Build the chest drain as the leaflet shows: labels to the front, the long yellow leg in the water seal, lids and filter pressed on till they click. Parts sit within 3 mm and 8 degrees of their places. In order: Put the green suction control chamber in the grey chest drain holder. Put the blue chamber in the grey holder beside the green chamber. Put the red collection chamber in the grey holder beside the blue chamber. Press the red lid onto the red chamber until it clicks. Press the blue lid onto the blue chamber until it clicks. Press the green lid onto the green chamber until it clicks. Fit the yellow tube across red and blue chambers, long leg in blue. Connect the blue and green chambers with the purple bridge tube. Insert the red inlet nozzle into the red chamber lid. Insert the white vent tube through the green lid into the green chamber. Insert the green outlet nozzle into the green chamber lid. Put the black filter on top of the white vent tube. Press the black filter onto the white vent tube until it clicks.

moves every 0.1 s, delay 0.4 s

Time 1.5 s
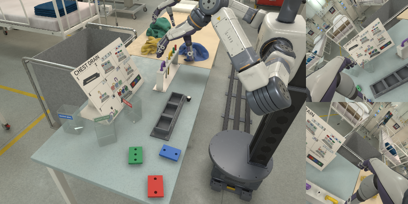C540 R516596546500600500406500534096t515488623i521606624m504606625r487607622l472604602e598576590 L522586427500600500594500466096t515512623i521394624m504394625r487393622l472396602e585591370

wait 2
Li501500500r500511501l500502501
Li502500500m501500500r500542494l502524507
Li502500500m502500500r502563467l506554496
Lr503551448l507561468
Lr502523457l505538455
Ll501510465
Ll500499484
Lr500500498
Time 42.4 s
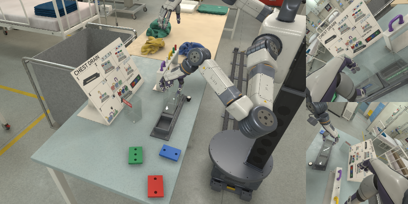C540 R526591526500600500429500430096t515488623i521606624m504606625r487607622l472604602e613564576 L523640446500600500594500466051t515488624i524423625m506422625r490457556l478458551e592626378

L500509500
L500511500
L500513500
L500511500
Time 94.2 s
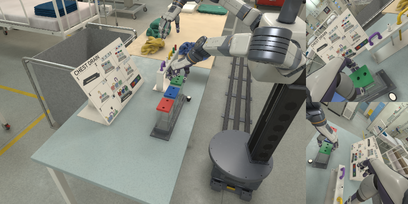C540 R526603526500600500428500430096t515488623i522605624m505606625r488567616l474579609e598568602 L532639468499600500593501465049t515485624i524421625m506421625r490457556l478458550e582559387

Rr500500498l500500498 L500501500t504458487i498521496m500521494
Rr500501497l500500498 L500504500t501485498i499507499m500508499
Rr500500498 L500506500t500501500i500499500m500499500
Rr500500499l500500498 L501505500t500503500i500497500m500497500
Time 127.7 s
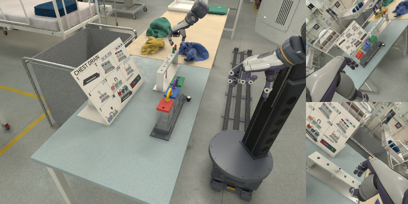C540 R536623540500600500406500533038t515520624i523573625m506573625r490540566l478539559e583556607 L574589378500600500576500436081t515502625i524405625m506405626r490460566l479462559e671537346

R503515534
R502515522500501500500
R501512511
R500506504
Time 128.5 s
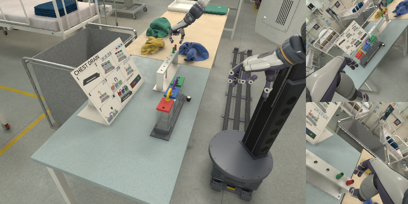C540 R539633570500600500406500535038t515520624i523573625m506573625r490540566l478539559e611550620 L574589378500600500576500436081t515502625i524405625m506405626r490460566l479462559e671537346

R500509500
R500512500i500495500m500495500
R500513499501500500500t500504500i500495500m500495500
R500513500i500495500m500495500
R500512500t500503500i500495500m500495500
Rt500504500i500495500m500495500
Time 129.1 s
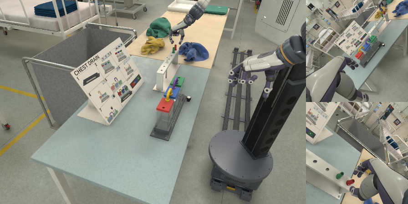C540 R539635570500600500406500535031t515523624i523570625m506570625r490540566l478539559e610550620 L575589378500600500576500436081t515502625i524405625m506405626r490460566l479462559e671537346

R500503500t500504500i500495500m500495500
Rt500504500i500494500m500495500
Rt500504500i500494500m500495500
Rt500504500i500494500m500495500
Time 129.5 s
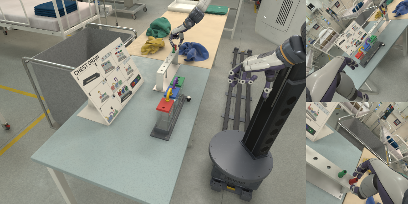C540 R539640570500600501406500535022t515527624i523564626m506564625r490540566l478539559e608552619 L574589378500600500576500436081t515502625i524405625m506405626r490460566l479462559e671537346

Rt500504500i500494500m500495500
Rt499500500i500497500m500499500
Rt500505499i499497499m500498499r500500499
Rt501510497i499496498m500497498r500500497l501500498
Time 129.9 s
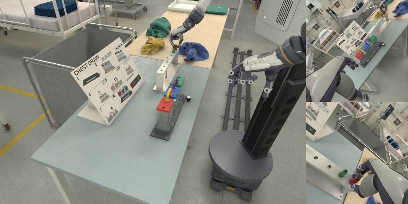C540 R539641570500600501406500535011t515532624i524557626m506558625r490540566l478539559e607552619 L574589378500600500576500436081t515502625i524405625m506405626r490460566l479462559e671537346

Rt502513496i499495497m500495497
Rr500500497l501501497
Rt501508498i499495498m500495498r500500497
Rl501500498
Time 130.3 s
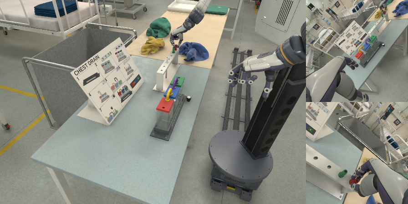C540 R539640570500600501406500535007t515532625i524554626m506556626r490540566l478539559e607552619 L574589378500600500576500436081t515502625i524405625m506405626r490460566l479462559e671537346

Rr500500498l501499500
hold
hold
Rl501499501
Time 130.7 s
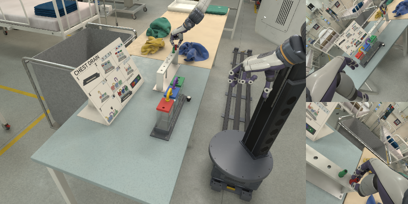C540 R539641570500600501406500535005t515535624i524554625m506556625r490540562l479540556e607552619 L574589378500600500576500436081t515502625i524405625m506405626r490460566l479462559e671537346

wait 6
R500493500
R500485500
R500475500
R500469499
R499462496
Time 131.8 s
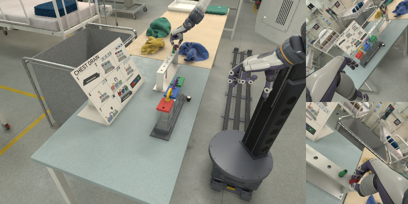C540 R539640570500600501406500535005t515534624i524553625m507555625r490540561l480538557e607552619 L574589378500600500576500436081t515502625i524405625m506405626r490460566l479462559e671537346

R499457492
R497454482500499500500
R495455472500498499500
R492462459500497499500
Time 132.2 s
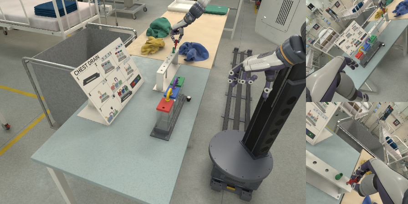C540 R539630570500600501406500535005t515534624i524553625m507555625r490540561l480538557e611550621 L575589378500600500576500436081t515502625i524405625m506405626r490460566l479462559e671537346

R491473451500497499500
R490483445500496499500e445504477 Le500501500
R489490443500496499500e441501470
R489494443500496499500
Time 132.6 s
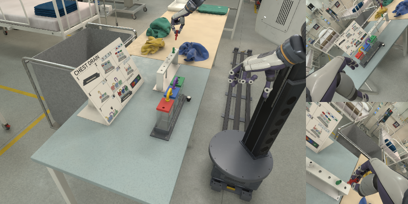C540 R538612562500600501406500533005t515534624i524553625m507555625r490540561l480538557e611549621 L575589378500600500576500436081t515502625i524405625m506405626r490460566l479462559e671537346

R490497442500497499500
R490498442500497500500
R490498441500496500500
R490498442500496499500e458499452
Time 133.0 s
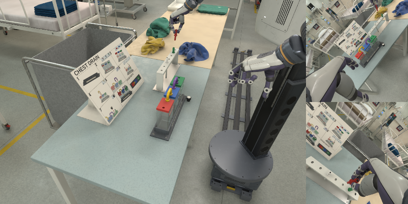C540 R534605540501600501404501528005t515534624i524553625m507555625r490540561l480538557e591551612 L574589378500600500576500436081t515502625i524405625m506405626r490460566l479462559e671538346

R490497442500496499500e462497449
R490497442500496500500e467498448
R490497443500496500500e472499447
R490497442499496499500
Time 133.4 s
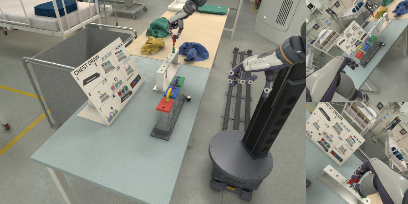C540 R530605517502600501403502523005t515534624i524553625m507555625r490540561l480538557e570553595 L574589378500600500576500436081t515502625i524405625m506405626r490460566l479462559e671538346

R490497443499497499500
R490498443500497499500
R490498443500496500500
R490498441500496500500e491496444
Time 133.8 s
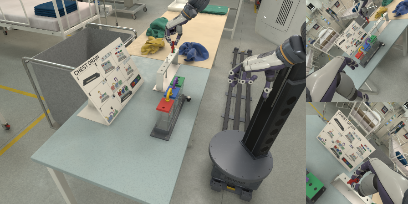C540 R526603494503600502402503518005t515534624i524553625m507555625r490540561l480538557e556552574 L574589378500600500576500436081t515502625i524405625m506405626r490460566l479462559e671538346

R490497441499496500500 Le500500500
R490496442499496500500
R490496442499496500500
R490499443500496500500
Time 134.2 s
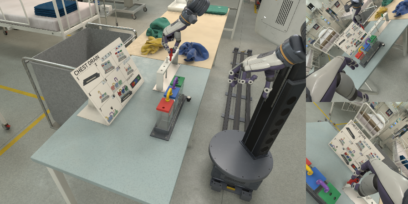C540 R521603471504600502401504513005t515534624i524553625m507555625r490540561l480538557e549552553 L574589378500600500576500436081t515502625i524405625m506405626r490460566l479462559e671538346

R490501443500496500500
R490507444500496500500
R490515446499497500500
R491527453499497500500
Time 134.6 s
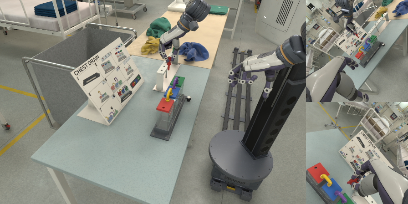C540 R518601447505600502400505508005t515534624i524553625m507555625r490540561l480538557e548551531 L575589378500600500576500436081t515502625i524405625m506405626r490460566l479462559e671538346

R493537462
R495541476500498500500e518519467
R496540486e515518480
R497532495e509516491
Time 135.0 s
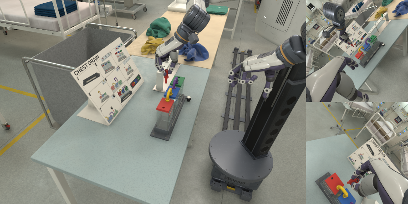C540 R514605425506600502400506503005t515534624i524553625m507555625r490540561l480538557e554553508 L574589378500600500576500436081t515502625i524405625m506405626r490460566l479462559e671538346

R499523499e505512496
R500512501
hold
hold
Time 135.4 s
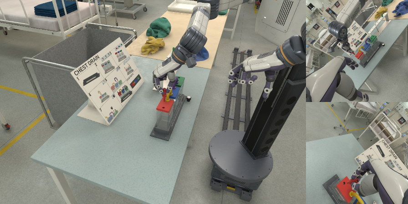C540 R512620416507600503400507501005t515534624i524553625m507555625r490540561l480538557e562560493 L574589378500600500576500436081t515502625i524405625m506405626r490460566l479462559e671538346

R499500500
hold
hold
R500502500
R501503500501500501500
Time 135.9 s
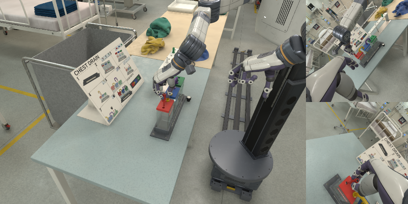C540 R512625416506600502400506501005t515534624i524553625m507555625r490540561l480538557e563563492 L574589378500600500576500436081t515502625i524405625m506405626r490460566l479462559e671538346

R501504499502500501500
R500504499502500501500
hold
R500501500
hold
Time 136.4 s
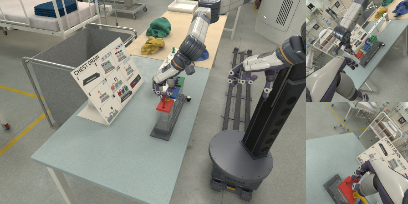C540 R512626416506600503400506501005t515534624i524553625m507555625r490540561l480538557e563564492 L574589378500600500576500436081t515502625i524405625m506405626r490460566l479462559e671538346

hold
hold
R500500500501500500500
R500501501
R500503500
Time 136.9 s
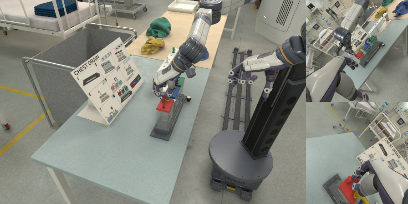C540 R512627415505600504400505501005t515534624i524553625m507555625r490540561l480538557e564564490 L574589378500600500576500436081t515502625i524405625m506405626r490460566l479462559e671538346

R500506500
R500508500
R500509501
R500511500
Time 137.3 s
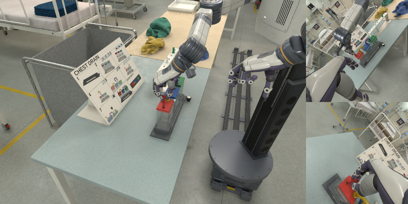C540 R512627416505600505400505501005t515534624i524553625m507555625r490540561l480538557e564564490 L574589378500600500576500436081t515502625i524405625m506405626r490460566l479462559e671538346

R500513500
R500512500
R500509500
R500505500
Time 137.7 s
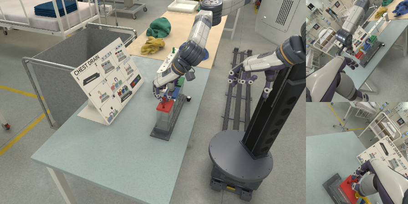C540 R512630416505600505400505501005t515534624i524553625m507555625r490540561l480538557e565566490 L574589378500600500576500436081t515502625i524405625m506405626r490460566l479462559e671538346

hold
hold
Rt500504499i499498499m500498499l500499500
Rt500499500i500499500m500499500l500500501
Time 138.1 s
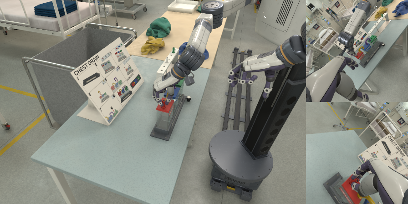C540 R512634416505600505400505501005t515534624i524553625m507555625r490540561l480538557e566568489 L574589378500600500576500436081t515502625i524405625m506405626r490460566l479462559e671538346

Rt500498500i500502500m500502500l500501500
Rt500496500i500504500m500504500l500501500
Rt500490500i502514500m500513500r500500502l500500501
Rt500486500i500519500m500517500
Rt500492500i499514500m500512500r500501503l500500502
Rr500500502
Rt500501500i499501500r500500502
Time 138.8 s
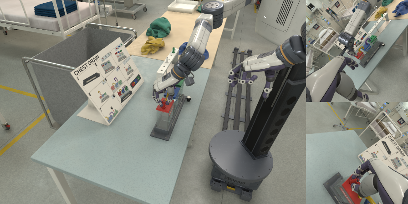C540 R512634416505600505400505501012t515531624i524556625m507558625r490540560l479539556e567568489 L574589378500600500576500436081t515502625i524405625m506405626r490460566l479462559e671538346

Rr500500502l500501501
R500496500r500500502
R500489500
R500479500
R500469501
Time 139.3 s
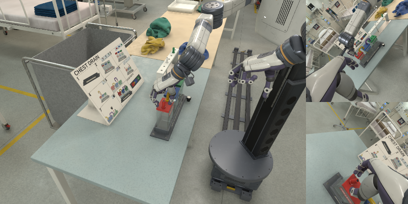C540 R512634416505600505400505501037t515521624i524573625m507573626r490540564l479538559e567568489 L574589378500600500576500436081t515502625i524405625m506405626r490460566l479462559e671538346

R501463509500501500500e484477516
R502461523500502500500e476475531
R504467539500503500500e472482548
R505479551499505500500e473491558
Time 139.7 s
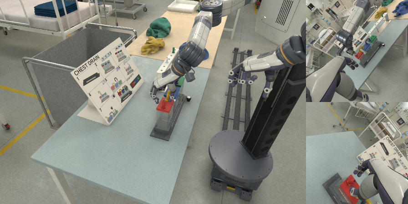C540 R512629416505600505400505501036t515521625i524572625m507573626r490540566l479539559e565566490 L574589378500600500576500436081t515502625i524405625m506405626r490460566l479462559e671538346

R505493558500505500500e477495559
R505503561500505500500
R506508560500505500500
R506510560500506501500
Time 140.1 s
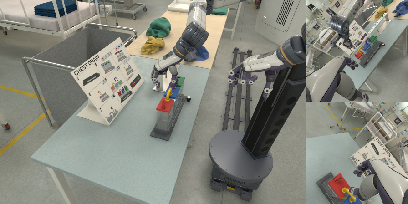C540 R513615426504600505400504504036t515521625i524572625m507573626r490540566l479539559e557558501 L574589378500600500576500436081t515502625i524405625m506405626r490460566l479462559e671538346

R506511560500506501500e496502554
R506511560500506500500
R506510559500505500500
R506511559500505500500
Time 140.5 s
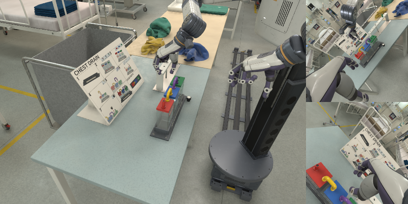C540 R515615449503600503401503511036t515521625i524572625m507573626r490540566l479539559e549558525 L574589378500600500576500436081t515502625i524405625m506405626r490460566l479462559e671539346

R506510559499505501500e510501552
R505510559499506501500
R506510558500505500500
R506511558500505500500
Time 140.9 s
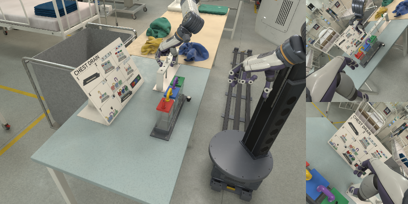C540 R518620473502600503402502519036t515521625i524572625m507573626r490540566l479539559e549559547 L574589378500600500576500436081t515502625i524405625m506405626r490460566l479462559e671538346

R505511558500505500500e523499549
R505512558500506501500e526498548
R505513553499505501500e527498543
R505514545499504500500
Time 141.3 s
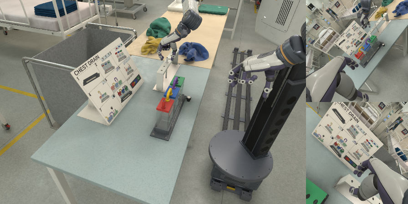C540 R520624497502600501403501526036t515521625i524572625m507573626r490540566l479539559e554560569 L575589378500600500576500436081t515502625i524405625m506405626r490460566l479462559e671538346

R503515534500503500500
R502514522
R501511511500501500500
R500506504
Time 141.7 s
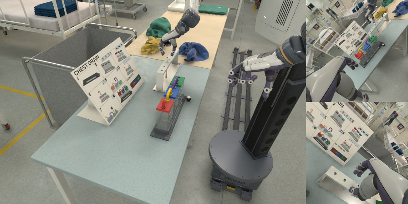C540 R522629519500600500406500533036t515521625i524572625m507573626r490540566l479539559e564560587 L574589378500600500576500436081t515502625i524405625m506405626r490460566l479462559e671538346

hold
hold
hold
R500505500t500505500i500495500m500494500
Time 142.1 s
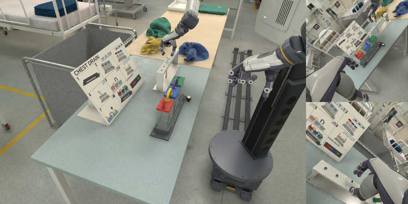C540 R523633527500600500406500535036t515521625i524572625m507573626r490540566l479539559e570561595 L574589378500600500576500436081t515502625i524405625m506405626r490460566l479462559e671538346

R500510500
R500513500500500501500t500505500i500495500m500494500
R500514500t500505500i500495500m500494500
R501514500t500505500i500495500m500494500
R501512500t500505500i500495500m500494500
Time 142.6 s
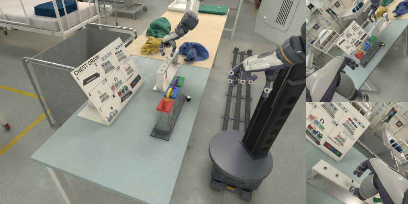C540 R523635527500600500406500535031t515524625i524570625m507570626r490540566l479539559e570561595 L575589378500600500576500436081t515502625i524405625m506405626r490460566l479462559e671538346

R500507499t500504500i500495500m500494500
Rt500505500i500495500m500494500
Rt500505500i500494500m500494500
R500500500t500505500i500494500m500494500
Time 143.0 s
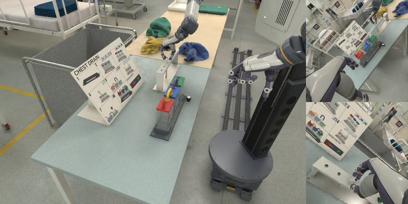C540 R523640527500600500406500535018t515530625i524564626m507562626r490540566l479539559e570564594 L574589378500600500576500436081t515502625i524405625m506405626r490460566l479462559e671538346

Rt500501500i500494500m499499500
Rt500502499i500498499m499497498
Rt500507498i499498499m499496498
Rt501511496i499497498m500495497r500500497l501500497
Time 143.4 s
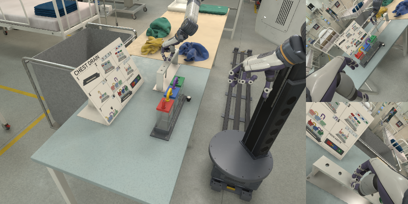C540 R523641527500600500406500535007t515535625i524557626m507556626r490540566l479539559e570565593 L574589378500600500576500436081t515502625i524405625m506405626r490460566l479462559e671538346

Rt501510497m500496498
Ri499495498m500496498r500500497
Rt500508498r500500497l500500498
Rl500500498
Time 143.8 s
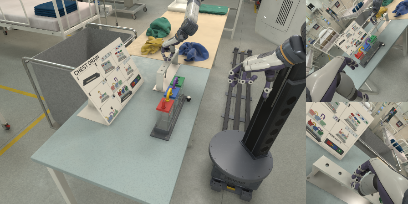C540 R523642527500600500406500535004t515535625i524556626m506554626r490540566l479539559e570565593 L574589378500600500576500436081t515502625i524405625m506405626r490460566l479462559e671538346

Rr500500497l500500498
Rl501499501
Rl501499501
hold
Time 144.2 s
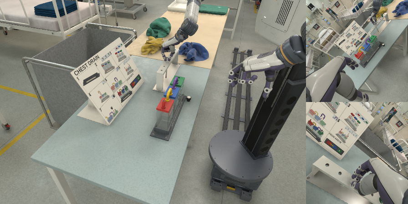C540 R523642527500600500406500535003t516536624i524556625m506554625r490540561l479539556e570565593 L574589378500600500576500436081t515502625i524405625m506405626r490460566l479462559e671538346

Rl501499501
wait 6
R500493500
R500485500
R500476500e501488504
R500472500e501486504
R500468500501500500500e501486504
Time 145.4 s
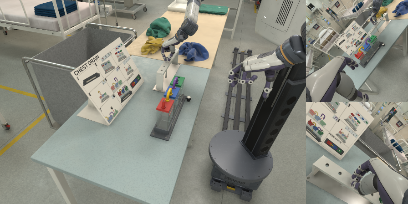C540 R523642527500600500406500535003t516536624i524556625m506554625r491540560l480538556e570565593 L574589378500600500576500436081t515502625i524405625m506405626r490460566l479462559e671538346

R500468500e502487505
R500468500
R500468500
R500469500
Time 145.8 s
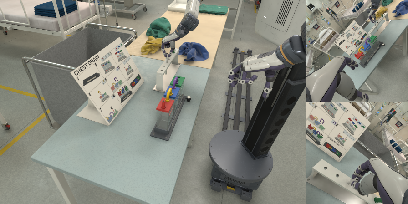C540 R523633527499600500406499535003t516536624i524556625m506554625r491540560l480538556e570561595 L574589378500600500576500436081t515502625i524405625m506405626r490460566l479462559e671538346

R500468499
R501467493
R503467485
R505471470e480488478
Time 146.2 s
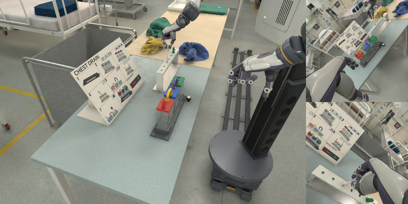C540 R523621527499600501406499535003t516536624i524556625m506554625r491540560l480538556e571556596 L574589378500600500576500436081t515502625i524405625m506405626r490460566l479462559e671538346

R507477456499500499500e472489465
R508485445e467494454
R509492442e468498449
R510496441499500500500e471500445
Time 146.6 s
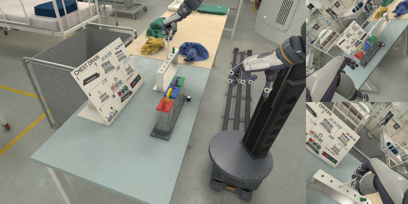C540 R523607524499600501406499535003t516536624i524556625m506554625r491540560l480538556e570552595 L575589378500600500576500436081t515502625i524405625m506405626r490460566l479462559e671538346

R510498443e476501444
R511500443e479500443
R510502445499500500500e485490444
R509504450e489490450
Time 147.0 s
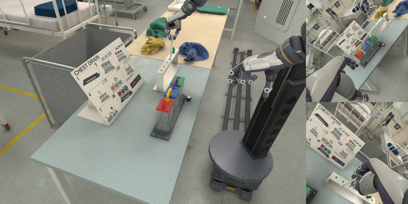C540 R526601505500600500406500535003t516536624i524556625m506554625r491540560l480538556e558549579 L574589378500600500576500436081t515502625i524405625m506405626r490460566l479462559e671538346

R507507459499500500500e494496458 Le500501500
R505510472 L500500500
R502511484
R500506493
